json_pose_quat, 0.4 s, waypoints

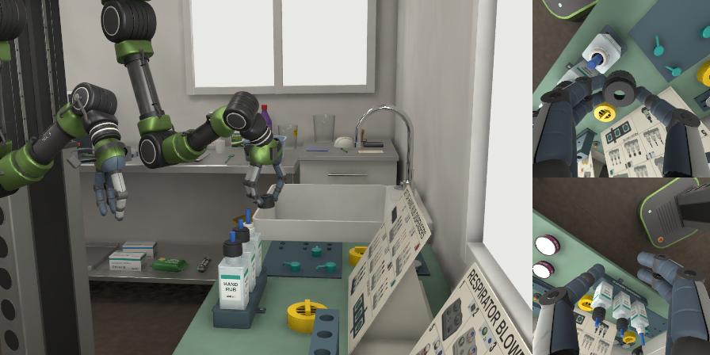R 391 -195 282, 0 0 -100, -91 42 0, 41, tips 0 -30 145, 12 29 147, -12 28 146. L 544 189 242, 0 -1 -100, 45 89 -1, 34, tips 0 25 145, 12 -25 147, -12 -25 146. Base. Camera 1266 -1051 592, -49 85 -20, 87 50 -2
{"right": {"position": [0.391, -0.195, 0.282], "rotation": [0.001, -0.538, 0.843, 0.000], "gripper": 0.041, "thumb": [0.000, -0.030, 0.145], "index": [0.012, 0.029, 0.147], "middle": [-0.012, 0.028, 0.146]}, "left": {"position": [0.544, 0.189, 0.242], "rotation": [0.001, 0.233, 0.972, -0.007], "gripper": 0.034, "thumb": [0.000, 0.025, 0.145], "index": [0.012, -0.025, 0.147], "middle": [-0.012, -0.025, 0.146]}, "base": [0.000, 0.000, 0.000]}

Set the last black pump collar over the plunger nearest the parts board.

{"right": {"middle": [-0.012, 0.029, 0.146]}, "left": {"position": [0.528, 0.146, 0.252], "rotation": [-0.006, 0.246, 0.969, -0.010], "gripper": 0.019, "thumb": [0.000, 0.013, 0.142], "index": [0.012, -0.016, 0.145], "middle": [-0.012, -0.016, 0.143]}}
